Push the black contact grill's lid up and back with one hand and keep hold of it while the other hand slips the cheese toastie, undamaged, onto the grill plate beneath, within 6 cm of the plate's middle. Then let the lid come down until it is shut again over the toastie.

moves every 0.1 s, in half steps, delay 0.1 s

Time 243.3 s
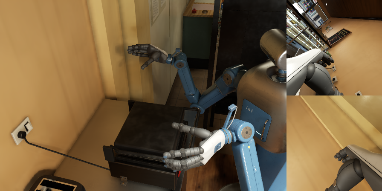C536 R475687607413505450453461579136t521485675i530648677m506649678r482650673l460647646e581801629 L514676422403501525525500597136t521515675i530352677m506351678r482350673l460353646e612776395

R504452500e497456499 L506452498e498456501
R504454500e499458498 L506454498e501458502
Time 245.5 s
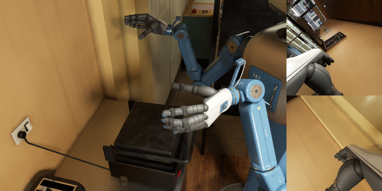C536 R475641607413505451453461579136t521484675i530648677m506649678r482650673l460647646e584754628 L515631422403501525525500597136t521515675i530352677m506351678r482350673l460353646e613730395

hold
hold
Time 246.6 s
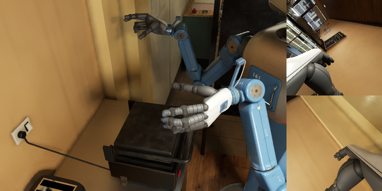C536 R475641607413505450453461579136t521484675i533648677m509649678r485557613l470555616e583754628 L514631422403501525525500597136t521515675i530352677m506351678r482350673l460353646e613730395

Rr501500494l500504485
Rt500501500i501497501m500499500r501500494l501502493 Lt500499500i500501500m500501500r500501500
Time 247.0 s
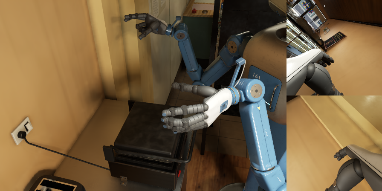C536 R475641607413505450453461579136t522485675i534646678m509649678r486557596l470556586e584754628 L515630422403500525525500597136t521514676i530353677m506352678r482351673l460353646e614730395

R506526499509488485500t500509501i500490500m500490500 L498524520486512497500t500491501i500509501m500510500r500510500l500507504
R504542498512480477500t500510501i500491500m500490500 L496536532480518498500t500490500i500509500m500510500r500510500l501508504
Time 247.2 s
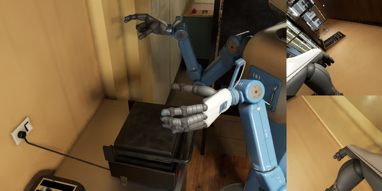C536 R475643607415509448449461577129t521490676i534639678m509643678r486557594l470556585e586752633 L514632423404502528528503596130t522509676i530358678m506357678r482357673l460357648e616731394

R502562499517472469500t500505500i500496500m500490500 L497556545471526497500t500490500i500509500m500510500r500510500l501508504e569522464
R502578499521464463500t500504500i500497500m500495500 L498572555464532498500t500490500i500510500m500510500r500510500l500509504e589520453
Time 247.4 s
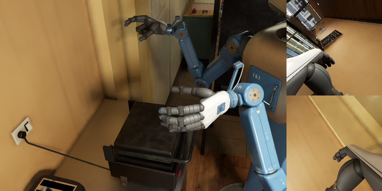C536 R475649607421519442440463571117t522497677i534633678m509636678r486557594l470556585e592749640 L513637428406506535535511593117t522502677i530365678m506364678r482363673l461362651e622733390

R503590501522460460500t500504500i500499500m500497500 L503586562460534502500t500490500i500510500m500511500r500510500l500509503e602520450
R505596502521456463500i500498500m500498500 L510594563457536505500t500489500i500510500m500511500r500510500l500509502e610514451
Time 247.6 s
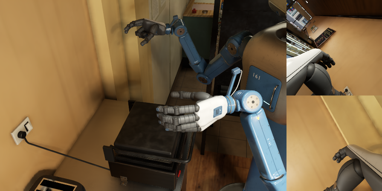C536 R476659606433534434426468559113t522499677i534632678m509633678r486557594l470556585e597743649 L512645435411512544546523586104t522496677i530371678m506371678r482370673l461368653e632735385

R509602507523452466500t500499500i500501500m500499500 L521600559456536508500t500489500i500510500m500511500r500510500l500509501e616510450
R515608509522448469500t499500500i500501500 L531602556457536512500t500489500i500510500m500510500r500511500l500509500e617500452
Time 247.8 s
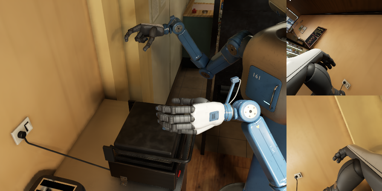C536 R477670606449546427414474544109t522501677i534631678m509632678r486557594l470556585e602739655 L514656443417518552555538575090t522489677i530378678m506378678r482377673l461375655e644736380

R523614514523446477500t500508501i500497500m500496500r500500498l500500498e517472530 L544604551459532515500t500490500i500511500m500510500r500511500l500509500e617496459
R529618516524444485500t500515501i500493501m500493500r500500496l501500496e512484517 L555604546460530519500t500490500i500511500m500510500r500511500l500509500e616494466
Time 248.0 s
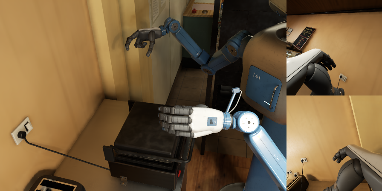C536 R480683607469556423405481525111t521500677i534632678m509631678r486557594l470556585e604736658 L517666449422523559561551560076t522482677i530385678m506385678r482384673l461382655e656736376

R535620516528444495500t500498500i500501500m500501500r500500499l501500500 L564602538459526522500t500491500i500511500m500511500r500510500l500510500e614496477
R540620513529444501500t500495499i500502500m500503500r500500502l500499502 L572600532461524525500t500492500i500505500m500505500r500505500l500506500e611500490
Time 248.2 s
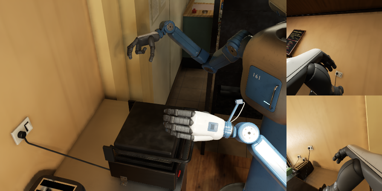C536 R484696609487564424401484503096t522510678i534627679m509627678r486557591l470556582e606735659 L523677454426527562562564546063t522476677i530392678m506392678r482391673l461388655e668736373

R543620510530446509500t500493499i500504499m500504500 L580596529463520526500t500498500i500504500m500504500r500504500l500505500e611510505
R544620505531448513500 L585596527466516528500t500497500e610522523
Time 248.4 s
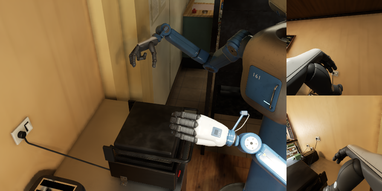C536 R489709610501571429403483482106t521503677i534630679m509630678r486557593l470555584e608735659 L530687457428529563558575531054t522471677i530396678m506396678r482395673l461392655e680737374

R538610497530452515500 L583588526471510528500i500504500e602532541
R529598492529458516500 L577580523474506526500t499500500i500501500
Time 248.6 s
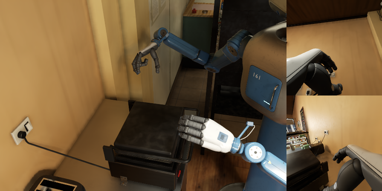C536 R493722611509578439409481462108t521502677i534631678m509631678r486557594l469555585e609736659 L538697460428529562551584519052t522471677i530398678m506397678r482397673l461394655e691741378

R523590488527460517500 L572574526475504524500t500499500e587542565
R522592484527462517500 L565572531479502522500t500499500e582542574
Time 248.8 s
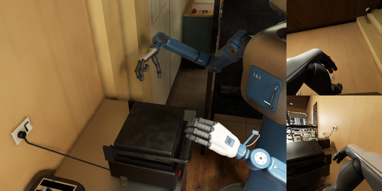C536 R496733610512584448417480447108t521502677i534632678m509631678r486557594l469555585e610736658 L546705462426528560543590511051t521470677i530399678m506397678r482397673l461394655e701746386

R519592479525464518500 L562572534482498523500e577536578
R517596473528462519500 L561576546483494522500e575536590
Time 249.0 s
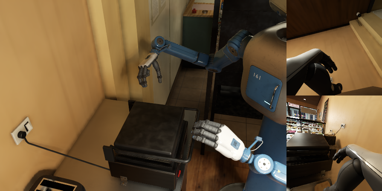C536 R498743609514590458427480434108t521502677i534632678m509631678r486557594l469555585e610736658 L552712466423526558535594504050t521470677i530398678m506397678r482397673l461394655e710750395

R516606467531460522500 L558578560484486524500e573540610
R514610461534460523500 L548578571487482521500e569544636
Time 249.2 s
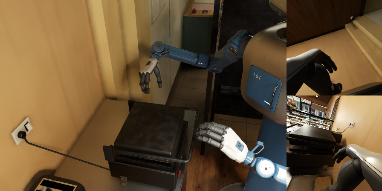C536 R499754607513594469439483423108t521502677i534632678m509631678r486557594l469555585e610736658 L558720470419523554527596499050t521469677i530398678m506397678r482397673l461394655e718754406

R512606462531462522500 L536572574489478515500e561540652
R508592464526466519500 L525562568491478510500
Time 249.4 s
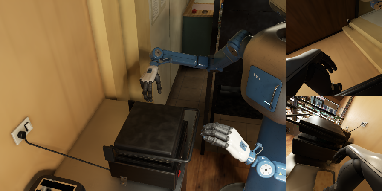C536 R500766603509598482452489413108t521502677i534632678m509631678r486557594l469555585e610736658 L562728477413519546519598497050t521469677i530398678m506397678r482397673l461394655e726759423

R506576469522474517500 L518552558493480505500
R504556474516482513500 L512540543496482500500
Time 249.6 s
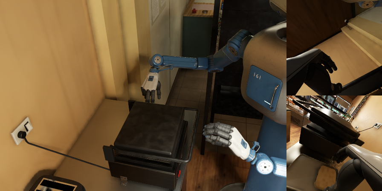C536 R501776601505600492463494407108t521502677i534632678m509631678r486557594l469555585e609737658 L564734483409516538516599495050t521469677i530398678m506397678r482397673l461394655e730761438

R505536481510488509500 L509528527497486499500
R503518488507494506500 L507514512497492499500
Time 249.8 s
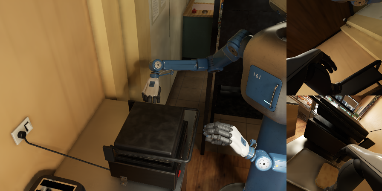C536 R501782599502600498469499405108t521502677i534632678m509631678r486557594l469555585e609737658 L565738487407517531516599495050t521469677i530398678m506397678r482397673l461394655e733761448

R504504494 L506504504
R504498498501500502500
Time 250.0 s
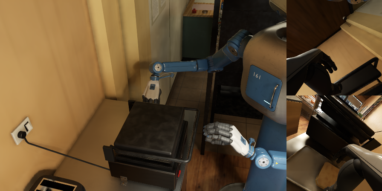C536 R501784598500600500471500404108t521502677i534632678m509631678r486557594l469555585e608737658 L565739488406517529516599495050t521469677i530398678m506397678r482397673l461394655e734761450

hold
hold
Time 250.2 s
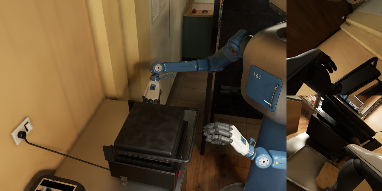C536 R501784598500600501471500404108t521502677i534632678m509631678r486557594l469555585e609737658 L565739488406518529517598495050t521469677i530398678m506397678r482397673l461394655e734761449

hold
hold
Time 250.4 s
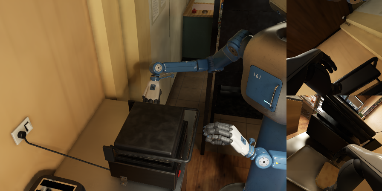C536 R501784598499600500471500404108t521502677i534632678m509631678r486557594l469555585e609737657 L565739488406518529517598495050t521469677i530398678m506397678r482397673l461394655e734761449

R506496499 L506498499
hold
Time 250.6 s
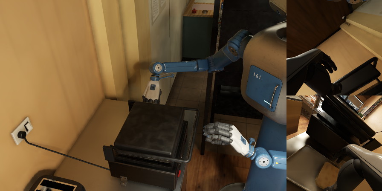C536 R501784598500600500471500404108t521502677i534632678m509631678r486557594l469555585e609737658 L565739488406518529517598495050t521469677i530398678m506397678r482397673l461394655e734761449

hold
hold
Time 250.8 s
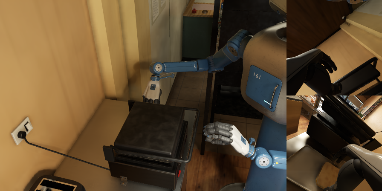C536 R501784598500600500471500404108t521502677i534632678m509631678r486557594l469555585e609737658 L566739488406518529517598495050t521469677i530398678m506397678r482397673l461394655e734761449

R502496499
L502498499t500498500i500503500m500501500r500501500l500502500
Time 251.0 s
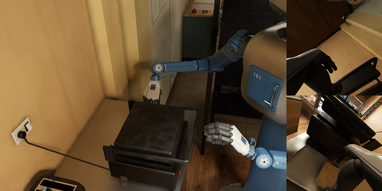C536 R501784598500600500471500404108t521502677i534632678m509631678r486557594l469555585e609737658 L566739488406518529517598495050t521469677i530398678m506397678r482397673l461394655e734761449

L496498502t500495500i500506500m500505500r500505500l500505500
L486498504t500495500l500505500
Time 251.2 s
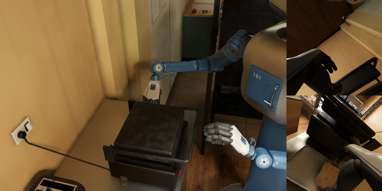C536 R501784598500600500471500404108t521502677i534632678m509631678r486557594l469555585e609737658 L565739488406518529517598495046t522467677i530402678m506399678r482399673l461397655e734761449

L468498507500498500500t500495500m500505500r500505500l500505500
L452500510i500503500m500501500r500503500
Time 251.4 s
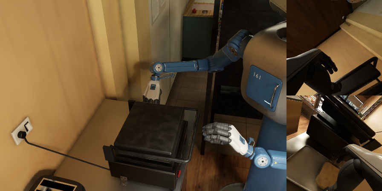C536 R501783598499600500471500404108t521502677i534632678m509631678r486557594l469555585e609737658 L562739489406518529517598495039t522464677i530404678m506403678r482402673l461400655e730763450

L442504512500498500500t500491498i500505498m500502499
L441504514t500499500i500501500m500503500r500502500l500502500
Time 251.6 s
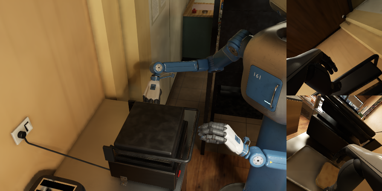C536 R501783598499600500471500404108t521502677i534632678m509631678r486557594l469555585e609737658 L556739491406518528517598495034t522461676i530407678m506403678r482404673l461401655e724766451

L449506513t500497500i500503500m500504500r500505500l500505500
L461504510m500504501l500505500
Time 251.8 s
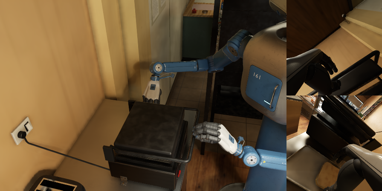C536 R501784598500600500471500404108t521502677i534632678m509631678r486557594l469555585e609737658 L549740492406518528517598495032t522460676i530407678m506406678r482406673l461403655e718768453

L475504508t500497500i500505500m500505500r500505500l500505500
L486502504t500497500i500505500m500505500r500505500l500505500
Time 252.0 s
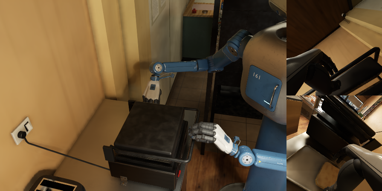C536 R501784598500600500471500404108t521502677i534632678m509631678r486557594l469555585e609737658 L546741493406517528517598495027t522458676i530410678m506409678r483409673l460407655e714769453

L496500502t499497500i500505500m500505500r500505500l500505500
Lt499497500i500505500m500505500r500505500l501505500
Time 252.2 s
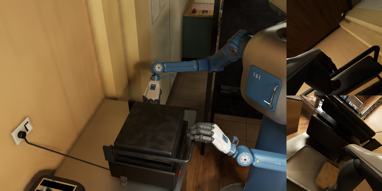C536 R501783598500600500471500404108t521502677i534632678m509631678r486557594l469555585e609737658 L545741493406518528517598495022t522456676i530414678m506412678r483412673l460410655e713770453

Lt500497500i500505500m500505500r500505500l501505500
Lt500496500i500505500m500505500r500505500l500505500
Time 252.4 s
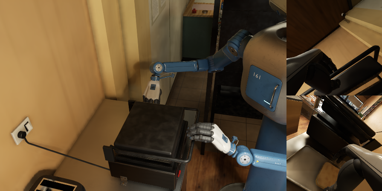C536 R501783598500600500471500404108t521502677i534632678m509631678r486557594l469555585e609737658 L545741494406518528517598495017t521454676i530417678m506415678r483416673l461414655e713770453

Lt500496500i500505500m500505500r500505500l500505500
Lt500496500i500505500m500505500r500505500l500505500
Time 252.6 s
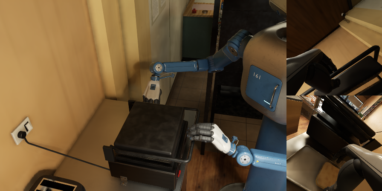C536 R501784598500600500471500404108t521502677i534632678m509631678r486557594l469555585e609737658 L545741494406518528517598495011t521451676i530420678m506419678r482419673l461417655e713770453

L503498497t500496500i500505500m500505500r500505500l500505500
Lt500496500i500505500m500505500r500505500l500505500
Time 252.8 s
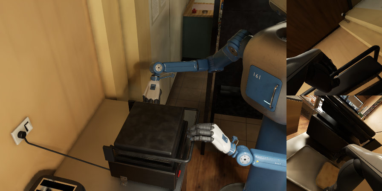C536 R501784598500600500471500404108t521502677i534632678m509631678r486557594l469555585e609737658 L545741493406518528517598495005t522449676i530423678m506422678r482422673l461420655e713770453

Lt500496500m500505500r500504500l500499500
L504500498t500496501
